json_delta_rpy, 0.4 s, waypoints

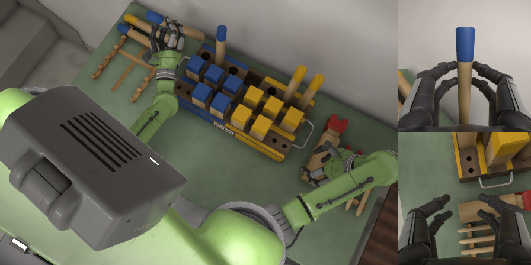R 427 -316 121, 2 44 -90, 99 -16 -6, 52, tips 18 -34 146, 18 34 146, -18 34 146, -18 -34 146. L 588 284 199, 86 46 22, 25 -75 61, 23, tips 19 20 146, 18 -20 146, -18 -19 146, -18 20 146. Base. Camera 50 -157 1199, 26 17 -95, 50 -87 -2

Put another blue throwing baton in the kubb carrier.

{"right": {"position": {"x": 0.0, "y": 0.5, "z": 0.2}, "rotation": {"roll": -0.1, "pitch": -0.3, "yaw": 0.1}, "thumb": {"thumb_x": 0.0, "thumb_y": 0.5, "thumb_z": 0.0}, "index": {"index_x": 0.0, "index_y": -0.7, "index_z": 0.1}, "middle": {"middle_x": 0.0, "middle_y": -0.7, "middle_z": 0.0}, "ring": {"ring_x": 0.0, "ring_y": 0.2, "ring_z": 0.1}}, "left": {"position": {"x": 6.3, "y": -45.7, "z": 18.8}, "rotation": {"roll": 18.8, "pitch": -5.9, "yaw": -20.3}, "grip": 0.06, "thumb": {"thumb_x": -0.1, "thumb_y": -24.0, "thumb_z": -10.7}, "index": {"index_x": 0.0, "index_y": 33.6, "index_z": -16.3}, "middle": {"middle_x": 0.0, "middle_y": 33.5, "middle_z": -16.4}, "ring": {"ring_x": 0.0, "ring_y": -33.0, "ring_z": -16.6}}, "base": {"forward": 0.2, "left": -0.5, "turn_left": 0.0}}
